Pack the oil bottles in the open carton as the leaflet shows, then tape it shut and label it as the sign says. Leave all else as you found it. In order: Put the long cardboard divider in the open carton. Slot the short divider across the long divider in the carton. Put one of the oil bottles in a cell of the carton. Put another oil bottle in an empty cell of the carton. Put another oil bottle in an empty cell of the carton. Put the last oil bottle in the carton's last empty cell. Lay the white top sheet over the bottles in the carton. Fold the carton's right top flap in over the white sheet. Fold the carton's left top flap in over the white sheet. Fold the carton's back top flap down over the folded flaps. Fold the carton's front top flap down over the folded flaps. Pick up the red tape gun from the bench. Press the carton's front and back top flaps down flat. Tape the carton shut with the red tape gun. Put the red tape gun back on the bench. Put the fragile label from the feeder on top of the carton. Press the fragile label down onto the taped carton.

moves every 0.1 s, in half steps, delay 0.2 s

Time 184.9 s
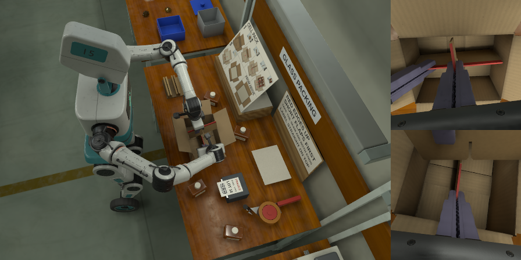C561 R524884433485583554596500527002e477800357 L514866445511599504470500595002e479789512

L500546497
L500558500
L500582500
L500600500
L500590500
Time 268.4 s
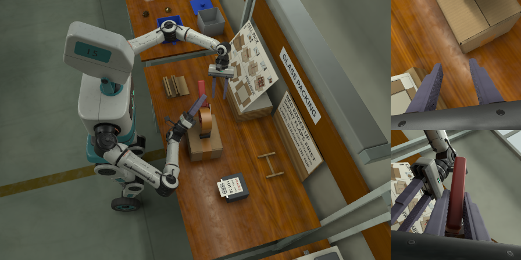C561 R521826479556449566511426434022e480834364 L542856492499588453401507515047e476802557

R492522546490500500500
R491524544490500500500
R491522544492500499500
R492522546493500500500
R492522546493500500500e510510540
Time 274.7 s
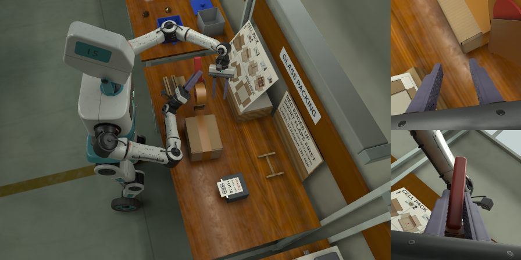C561 R516818508558437551514446417022e483846400 L543856492499588453401507515047e476802557

R500498500497498500500
hold
hold
hold
hold
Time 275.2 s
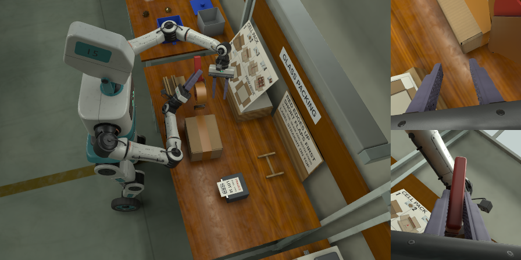C561 R516818508558437552515445418022e483845400 L543856492499588453401507515047e476802557

hold
R498500501
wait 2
R500498500
hold
B505500504
B517500515
B532501530
L504504505 B544502541
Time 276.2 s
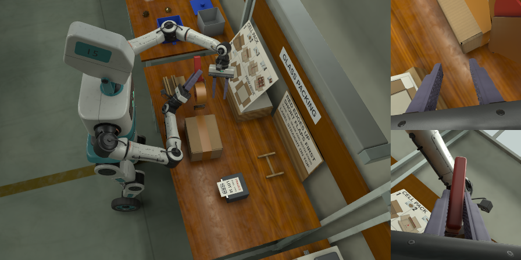C561 R516818509557437553516445418022e487846401 L543855493500588453401507514047e477802558

R504500505 B547502544
B542501539
B530501527
L498498497 B514500512
R496496498 L498498497
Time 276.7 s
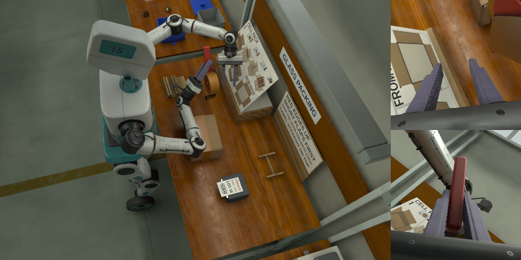C561 R532818530549437561528445421022e516846417 L561856518507588453400507498047e484802571

L496496495
R499498498
hold
R501500502499502498500
hold
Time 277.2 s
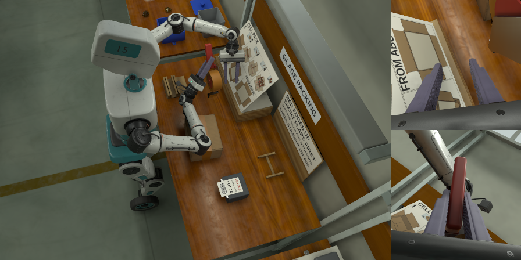C561 R531818530549437561528445421022e517846417 L561856518507588453400507498047e484802571

hold
hold
R522496463492496509500
R542494426486492518500
R550492404484490519500e522456373
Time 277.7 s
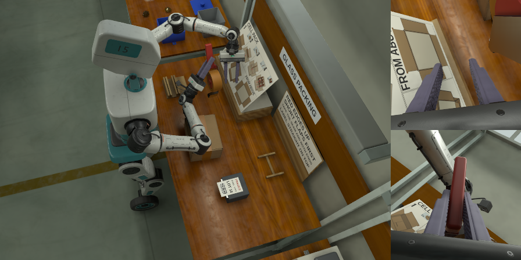C561 R532818530549438561529445422022e518845414 L561856518507588453400507498047e484802571

R552492403486492521500e510448374
R553494407485494524500e497444374
R553496407487496522500e485442381
R555496403487496522500e471440382
R555498403487496522500e457444387
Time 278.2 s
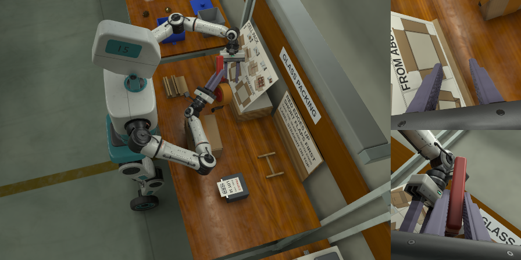C561 R547817501557461573548444432022e519831378 L561856518507588453400507498047e484802571

R556500405488498524500e449444396
R559504405488500524500e442448406
R559506405488502524500e437454417
R559508405488504524500e436462428
R562510406488504524500e439470443
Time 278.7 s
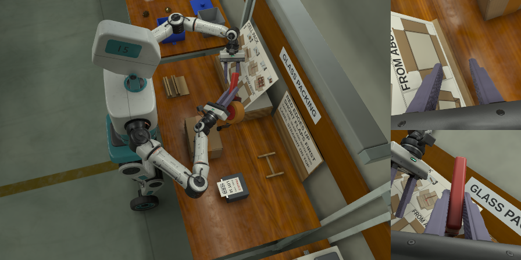C561 R562818477561481577561450439022e505817350 L561856518507588453400507498047e484802571

R563514407491506524500e448470454
R563520407491506524500e456474465
R563524407491508524500e463474475 Le500500500
R563530407491510524500e472470483 Le500500500
R561536408491510524500e480464490
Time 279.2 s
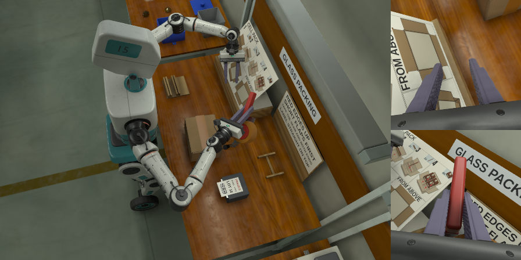C561 R580822449567504574570462439022e491811338 L561856518507588453400507498047e484802571

R561542408493510523500e492464496
R560544410493512523500e497464500
R558550414491514524500e504470505
R563566402492518529500e510466510
R560558404494518525500e515470514
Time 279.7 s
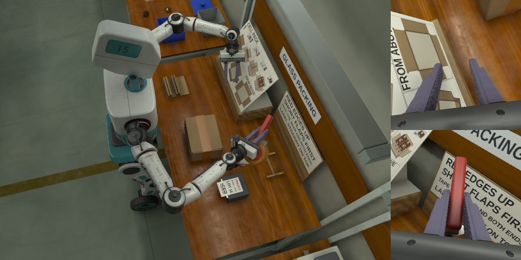C561 R596834425571524567571475434022e488803337 L561856518507588453400507498047e484802571

R555558413494518522500e523478517
R552560416494518522500
R549562415494518522500e525502516
R548564414494520522500
R546568415496522521500
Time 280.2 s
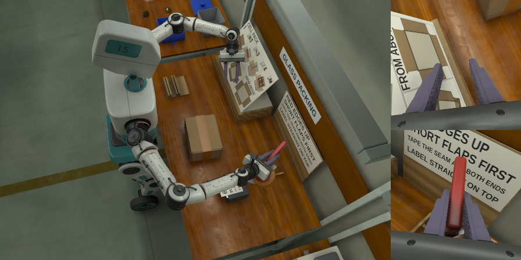C561 R611850399573541554563487424022e493801341 L561856518507588453400507498047e484802571

R546568418496522521500
R543570417494524519500
R541574419494524519500
R538576421496524518500
R536582428496526518500
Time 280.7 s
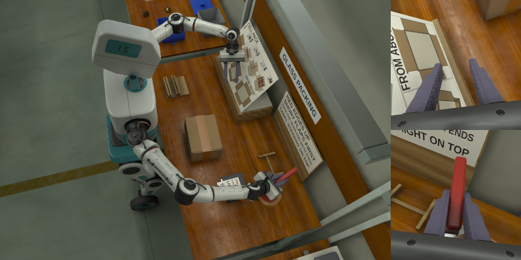C561 R622868379574555539550495413022e503806349 L561856518507588453400507498047e484802571

R530586434496526518500
R519584458495520514500
R508576481496512508500
R502556493
R499536498500502503534
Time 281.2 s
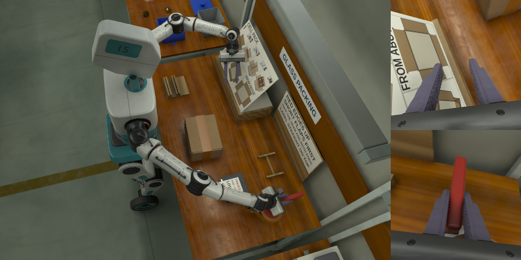C561 R630893363572566523531500405022e514821362 L561856518507588453400507498047e484802571

R497516500
R499504498498500501500
hold
hold
hold
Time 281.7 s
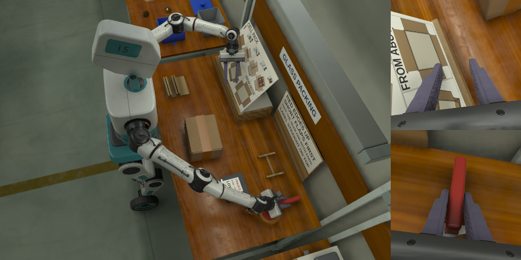C561 R630898363572566523531500405056e515825365 L561856518507588453400507498047e484802571

hold
hold
R494458499
R485416496503500500472
R471406495512498506500
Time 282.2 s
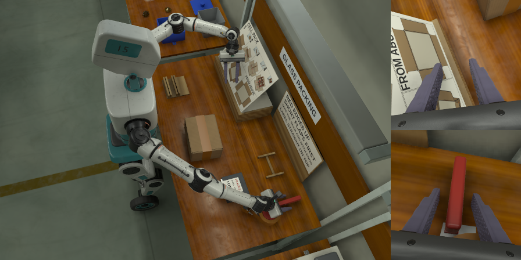C561 R630895363571566523531500405056e514821362 L561856518507588453400507498047e484802571

R462418499522496513500e469454459
R446438501529496518500e462472456
R427458500533496520500e453486451
R418474502534496519500e451496452
R417486503534496519500e454500459
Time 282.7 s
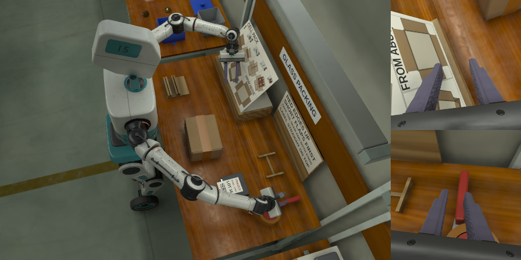C561 R615874362562568540531526409028e503809348 L561856518507588453400507498047e484802571

R415494504533496520500
R415496504533496520500
R418494504534496522500
R418496504533496523500
R421496505531496524500
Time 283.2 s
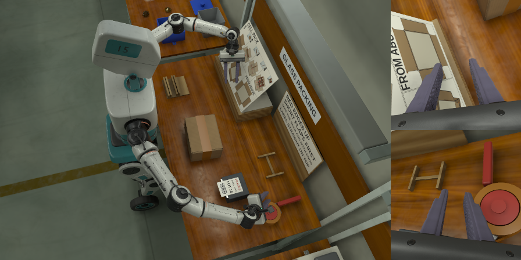C561 R594872363549563560526556421028e490809338 L561856518507588453400507498047e484802571

R421494502533496523500
R421494502531494521500
R422496499530494523500
R424496495529496525500
R424496492531496524500
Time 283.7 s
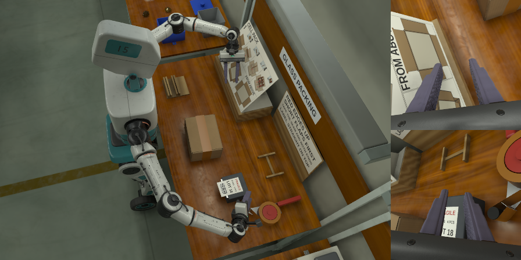C561 R572871363534551579513580442028e482812334 L561856518507588453400507498047e484802571

R424498490531494524500
R425502487528492524500
R425506487528492524500
R428510487528492524500
R441520495527492522500
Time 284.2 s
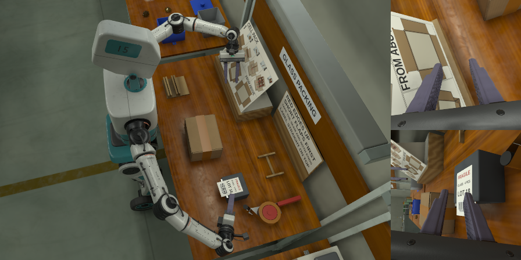C561 R549871359518531593493595470028e480816333 L561856518507588453400507498047e484802571

R457526503522492519500
R475520504513494510500
R491506502504498505500
R498500501
hold
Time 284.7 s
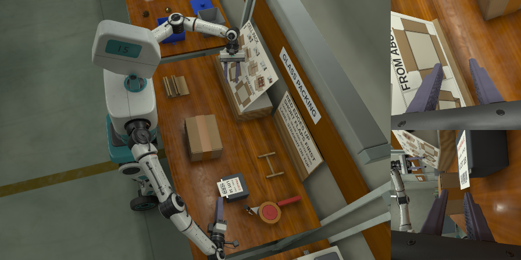C561 R541875359511520597482597482028e485823336 L561856518507588453400507498047e484802571

R501504502
R503522510
R503538523
R504532532
R508518537
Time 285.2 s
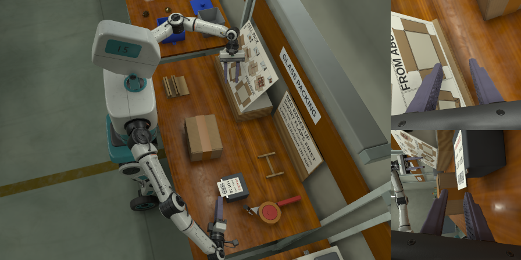C561 R541880362511520597482597482028e486824337 L561856518507588453400507498047e484802571

R506510538
R507508540
R507508540
R508506537
R504492522
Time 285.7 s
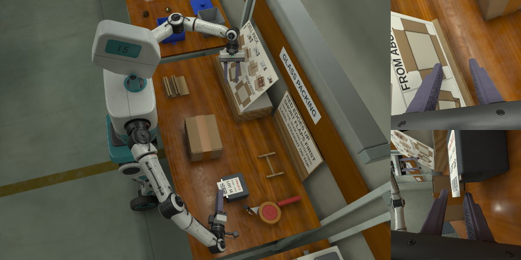C561 R543883373511520597482597482028e485822336 L561856518507588453400507498047e484802571

R500478507
R500484500
R500494500
hold
R500500500500500500472
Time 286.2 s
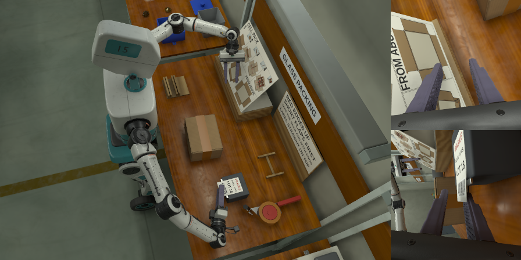C561 R543880376511520597482597482028e482820335 L561856518507588453400507498047e484802571

hold
hold
hold
hold
hold
hold
